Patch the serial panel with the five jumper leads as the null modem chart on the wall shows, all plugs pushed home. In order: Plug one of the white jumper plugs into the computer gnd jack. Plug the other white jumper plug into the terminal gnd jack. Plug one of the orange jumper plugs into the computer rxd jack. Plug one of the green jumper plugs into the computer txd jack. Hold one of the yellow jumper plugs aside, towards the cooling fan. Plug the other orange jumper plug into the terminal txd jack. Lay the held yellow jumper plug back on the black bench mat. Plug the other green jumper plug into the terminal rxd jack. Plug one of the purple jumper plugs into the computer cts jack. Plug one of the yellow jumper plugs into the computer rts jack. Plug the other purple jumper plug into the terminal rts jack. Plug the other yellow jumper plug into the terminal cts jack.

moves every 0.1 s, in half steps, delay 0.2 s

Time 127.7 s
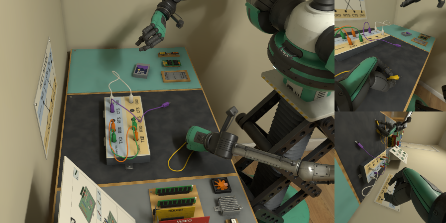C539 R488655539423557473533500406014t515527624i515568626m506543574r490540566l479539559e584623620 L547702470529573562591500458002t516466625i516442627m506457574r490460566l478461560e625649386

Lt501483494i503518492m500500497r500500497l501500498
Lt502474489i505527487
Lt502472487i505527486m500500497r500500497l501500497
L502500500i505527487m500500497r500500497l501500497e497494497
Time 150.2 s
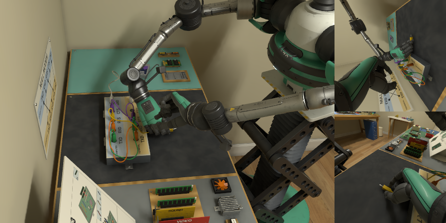C539 R514701477544589514531500405003t516532624i516558626m506543574r490540566l479539559e530628551 L507661438420558512486500401014t515474625i515433626m506456574r490460566l479461559e609587387

Rt501516495i503484494m500500498r500500498l500500498
Rt502526490i505475488m501500497r500500497
Rt502529488i505473487l501500497
R502500501m500500497r500500497
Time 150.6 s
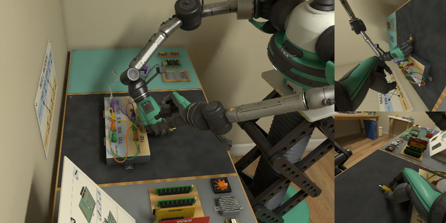C539 R514701477544589515531500405001t516533624i516555625m506543572r490540564l479539558e530628551 L507661438420558512486500401014t515474625i515433626m506456574r490460566l479461559e609587387

R504484501m500500497r500500497l501501498
R502460501m500500497l500500498e495472514
R499430504499500506500t502521493i504480492m500500497r500500497l500500498e494450528
R498412507498500517500t501513496i502487495m500500497l500500498e496438544
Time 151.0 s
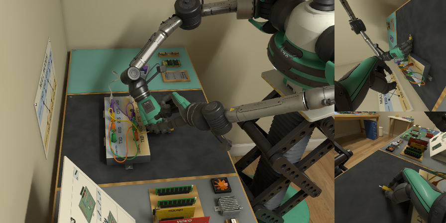C539 R514697477544589515531500405000t515535624i516555626m506543569r490540561l479540555e530626553 L507661438420558512486500401014t515474625i515433626m506456574r490460566l479461559e609587387

R496410509496502536500m500500497r500501497l500501498e503426565
R496418511494502553500m500500497l500501498e512420577
R491426514492500562500m500500497l500501498e521422577
R486436518493500565500m500501498r500501498l500501498
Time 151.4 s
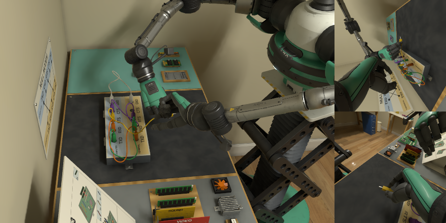C539 R513681479522597512529505405000t515534624i516556626m507543565r490541558l478541553e530611565 L507661438420558512486500401014t515474625i515433626m506456574r490460566l479461559e609587387

R479446524493500565500t502516495i503484494 L500498500
R472456527493500565500t502519493i503481492m500501499r499501499
R463470534493500563500t503521492i504479491r499502500
R457484535493500563500t503524491i504477489
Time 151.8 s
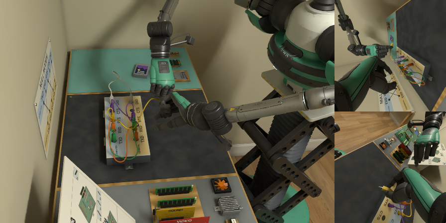C539 R507669483477597507525513404001t514534624i516556626m507544563r490541556l478542551e536599578 L507661438420558512486500401014t515474625i515433626m506456574r490460566l479461559e609587387

R455500535493500563500t504526489i505474487r500501500e524498541
R454512532493500563500t504527489i505473487e518526543
R457524527493500563500t504525490i503476488e518564541
R459536524494500561500t505527489i504474487e516596539
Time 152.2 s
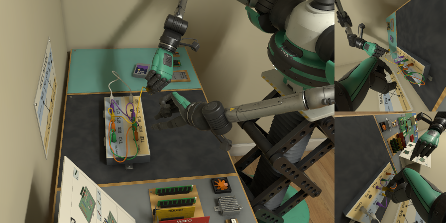C539 R496667489437578502517516403000t514535624i517555626m507545563r490543556l478542551e541599588 L507660438420558512486500401014t515474625i515433626m506456574r490460566l479461559e608586388

R458546522493500555500e517598527
R460568522495502547500t506527489e511586512
R473570515497502532500
R487562507499500515500
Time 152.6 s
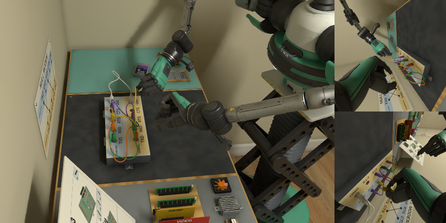C539 R486676494413549500510517402000t513535624i517555626m507545563r490543556l478542551e543617594 L507661438420558512486500401014t515474625i515433626m506456574r490460566l479461559e609587387

R494538501t507526489
Rt506519493i503482492r500501499
R498502500500500502500t505513496i501488495
hold
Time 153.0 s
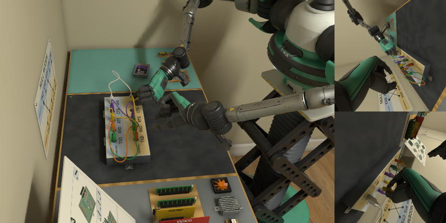C539 R484685495410544500509517402000t514535624i517555626m507545563r490543556l478542551e543623593 L507661438420558512486500401014t515474625i515433626m506456574r490460566l479461559e609587387

Ri500487495
hold
hold
R500500500494504501500
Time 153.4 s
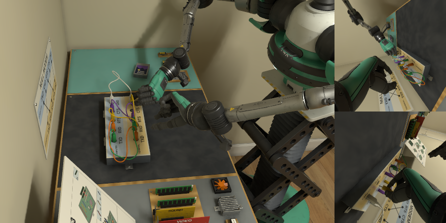C539 R484685495410543500509518402001t516535624i517556626m507545563r490544556l478542551e543623593 L507661438420558512486500401014t515474625i515433626m506456574r490460566l479461559e609587387

R501500498486508501500
R501502496482510502500
R501506496482510502500
R501508498486506501500
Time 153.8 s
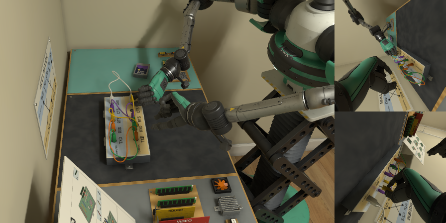C539 R484685495409542500504510401001t516535624i517556626m507545563r490544556l478542551e544626593 L507661438420558512486500401014t515474625i515433626m506456574r490460566l479461559e608587387

R500506498
R500506500
R500508500
R500510500
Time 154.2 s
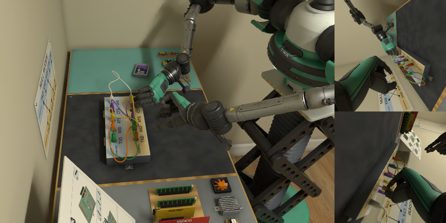C539 R484686494409542500502504400001t516535624i517556626m507545563r490544556l478542551e545628593 L507661438420558512486500401014t515474625i515433626m506456574r490460566l479461559e608587387

R500510500t502513496i502486495
Rt503516495i502483493
R500508502t504518494i503480492
Rt505521492i503477490
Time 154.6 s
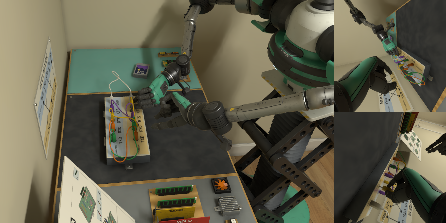C539 R484687494409541500502504400000t514535624i517557626m507545563r490544556l478542551e544629592 L507661438420558512486500401014t515474625i515433626m506456574r490460566l479461559e609587387

Rt506523491i503474488
Rt508518493i497480490
Rt510511497i498487495
Rt511513496i501488495
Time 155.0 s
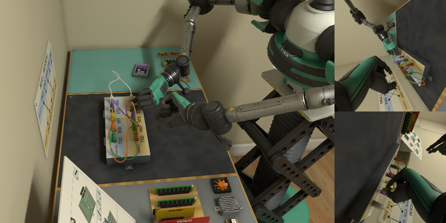C539 R484688494409542500502504400000t510536624i517555626m507545563r490544556l478542551e545629592 L507661438420558512486500401014t515474625i515433626m506456574r490460566l479461559e608587387

Rt511516495
R500500500t510520493i503483493
R500492500t507522492i504480492
R500486500t499520493
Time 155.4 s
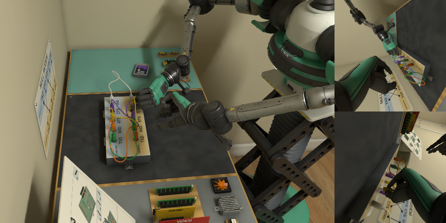C539 R484688494409542500502504400001t518535624i516556626m507545563r490544556l478542551e545629592 L507661438420558512486500401014t515474625i515433626m506456574r490460566l479461559e609587387

R500484500t496512496i502486495
R500488500
hold
hold
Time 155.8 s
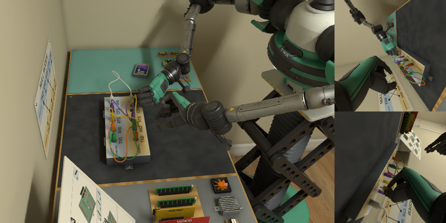C539 R484685494409542500502504400001t518535624i516556626m507545563r490544556l478542551e545628593 L507661438420558512486500401014t515474625i515433626m506456574r490460566l479461559e609587387

hold
hold
R500498500496504493500
R498496500490506484500
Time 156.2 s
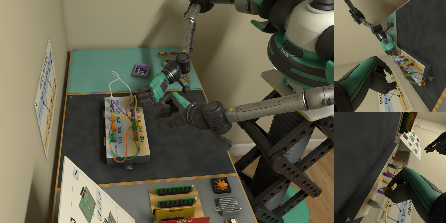C539 R484685494409542500502504400001t517535624i516556626m507545563r490544556l478542551e545628593 L507661438420558512486500401014t515474625i515433626m506456574r490460566l479461559e609587387

R498494500487508480500
R499496502489508480500
R500498500489508480500
R498498500490506482500t501513496
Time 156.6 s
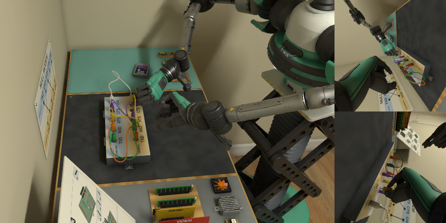C539 R484685494415553501497497400001t517535624i516556626m507545563r490544556l478542551e545627593 L507661438420558512486500401014t515474625i515433626m506456574r490460566l479461559e609587387

R500498500493504489500
hold
hold
R500500500500500500500
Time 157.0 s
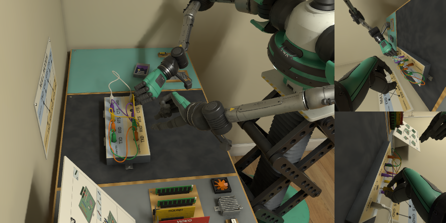C539 R484685494420560501493492401001t517534624i516556626m507545563r490544556l478542551e545626594 L507661438420558512486500401014t515474625i515433626m506456574r490460566l479461559e609587387

hold
R498502500501498496500
R496504499502498491500
R496506499501498494500
R500508500
R502508500e495494497
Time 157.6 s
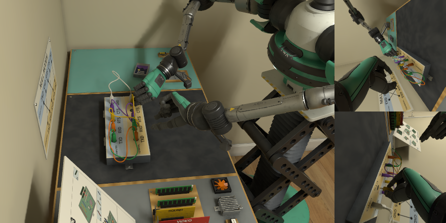C539 R484686494422563501494493400001t517534624i516556626m507545563r490544556l478542551e544625593 L507661438420558512486500401014t515474625i515433626m506456574r490460566l479461559e609587387

R500508500e495496497
R500506500e497500497
R500508502e502506500
hold
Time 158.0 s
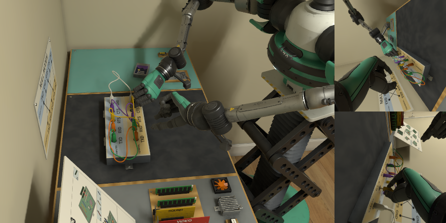C539 R484688494422563500494493400001t517534624i516556626m507545563r490544556l478542551e544625593 L507661438420558512486500401014t515474625i515433626m506456574r490460566l479461559e609587387

Rt502515495
Rt503518494i503483493
Rt503520493i504480492
Rt503522491i504478490
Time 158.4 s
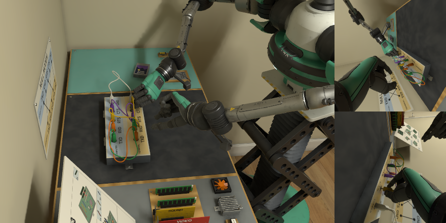C539 R484688494422563500494493400001t517535624i516556626m507545563r490544556l478542551e544625593 L507661438420558512486500401014t515474625i515433626m506456574r490460566l479461559e609587387

Rt504529487i506472486
R499508502t506539479i508461476r500499500
R498514507t506540477i509460474
R498520507t506540477
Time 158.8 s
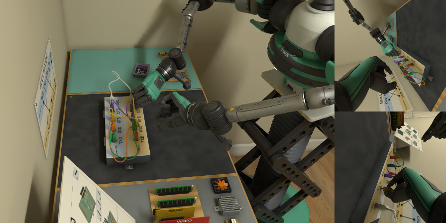C539 R484688494422563500494493400000t517536624i516556626m507545563r490544556l478542551e544625593 L507661438420558512486500401014t515474625i515433626m506456574r490460566l479461559e609587387

R498524507
R498530507
R496532509t506537479i510458473r500501500
R496526509
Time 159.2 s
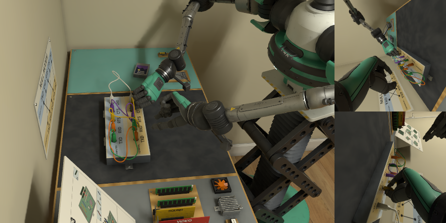C539 R484690495422562500495493400000t517538623i516558626m507545563r490543556l478542551e544627593 L507660438419558512486500401014t515474625i515433626m506456574r490460566l479461559e609587387

R496526509t505537479
hold
hold
hold
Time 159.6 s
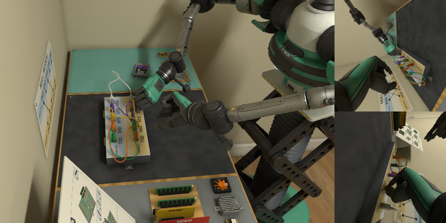C539 R484692496421562499495492400000t514540622i515560627m507545563r490543556l478542551e545628593 L508660438419558512486500401014t515474625i515433626m506456574r490460566l479461559e608587387

R495512503t505527487i507464482
R497506503t501509497i502487496
R498502500t500499500i500501500
R498500500t500499500
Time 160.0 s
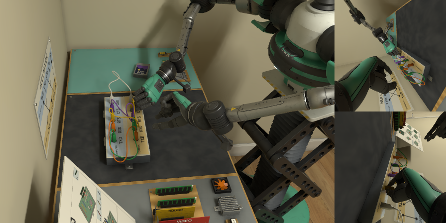C539 R484692496422562499495492400000t514540622i515560627m507545563r490543556l478542551e545628593 L507661438420558512486500401014t515474625i515433626m506456574r490460566l479461559e609587387

R498498500t500499500i500502500
R502494500t500498500i500502500
R517484502t500494500i499505499m500500502r500499501l500499501
R532470507500500498500t501486501i500509499r500500503
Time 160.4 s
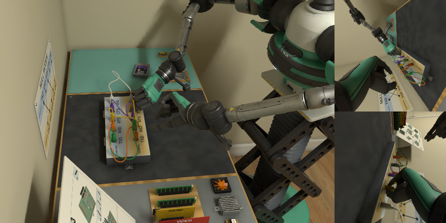C539 R484692496422563500494493400001t514538623i515564627m507545563r490543556l478542551e544627593 L507661438420558512486500401014t515474625i515433626m506456574r490460566l479461559e609587387

R547454526494506491500i500507499m500499507r500499504l501498505
R552442545488512482500t501491501i500503499m500499504r500497505l501499504
R542444562478522468500m500499508r500498506l501498504
R525452568471528458500r500500504l500500504
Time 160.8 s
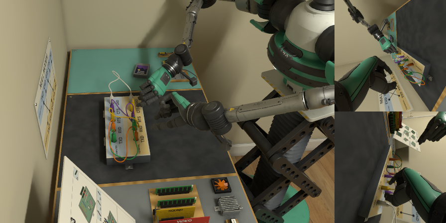C539 R493683500426567500490489401017t514525624i515571626m507544568r490542560l479540555e550623601 L507661438420558512486500401014t515474625i515433626m506456574r490460566l479461559e609587387

R513460573468534452500r500501503l500500504
R507462574466534451500r500500502
R507464574466534451500m499500501
R506466577468534450500
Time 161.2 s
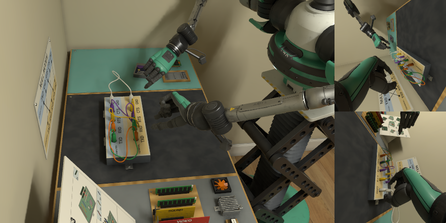C539 R498676515450587496464476410018t515524624i515570625m507543573r490541565l479539559e564616612 L507661438420558512486500401014t515474625i515433626m506456574r490460566l479461559e609587387

R508468576468534450500r500499501
R508468576468536450500
R508468576466536451500e565496522
R508470576466534451500
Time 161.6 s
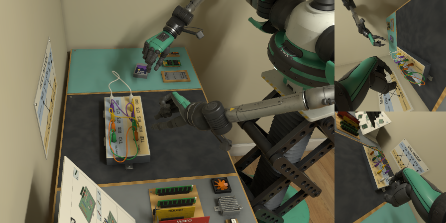C539 R500669530480596483435474428018t515524624i515570625m506543574r490540566l479539559e578612619 L507661438420558512486500401014t515474625i515433626m506456574r490460566l479461559e609587387

R508472576465534449500
R510472578468532450500
R511470580468532454500
R513470579472528459500
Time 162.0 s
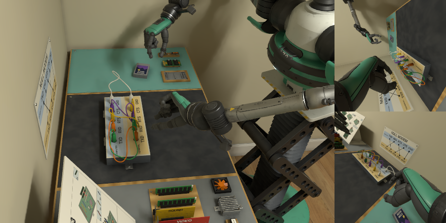C539 R503663545507592461414486452018t515524624i515570625m506543574r490540566l479539560e589612622 L507661438420558512486500401014t515474625i515433626m506456574r490460566l479461559e609587387

R512472569480518470500
R511476555490510484500
R505486532496504493500
hold
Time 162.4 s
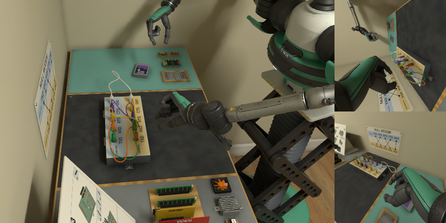C539 R506657559518582446406499466018t515524624i515570625m506543574r490540566l479539560e598612623 L507661438420558512486500401014t515474625i515433626m506456574r490460566l479461559e609587387

hold
hold
hold
hold
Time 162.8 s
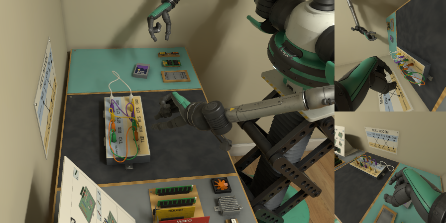C539 R506656560519582446406500466018t515524624i515570625m506543574r490540566l479539560e598612623 L507661438420558512486500401014t515474625i515433626m506456574r490460566l479461559e609587387

hold
hold
hold
hold
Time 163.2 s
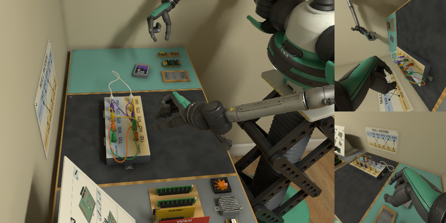C539 R506656560519582446406500466018t515524624i515570625m506543574r490540566l479539560e598612623 L507661438420558512486500401014t515474625i515433626m506456574r490460566l479461559e609587387

hold
hold
hold
hold
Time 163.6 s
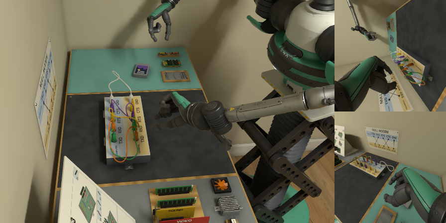C539 R506657560519582446406500466018t515524624i515570625m506543574r490540566l479539560e598612623 L507661438420558512486500401014t515474625i515433626m506456574r490460566l479461559e609587387

done
